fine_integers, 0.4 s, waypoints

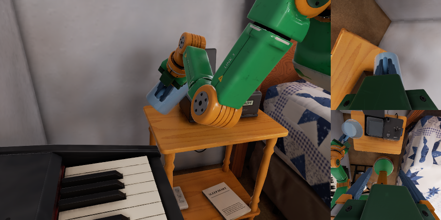R 329 -14 1005, 0 0 -100, 0 -100 0, 80. L 434 284 712, 56 18 -80, 61 57 56, 11. Camera -235 458 1015, 86 -24 -46, -26 -96 2
32894,-1363,100493,31411,-10,-31,8000,43439,28443,71160,11338,23614,5953,1147

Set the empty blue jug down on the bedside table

32876,-1361,100508,31405,-7,-5,8000,40256,29443,67351,10777,23363,-243,0
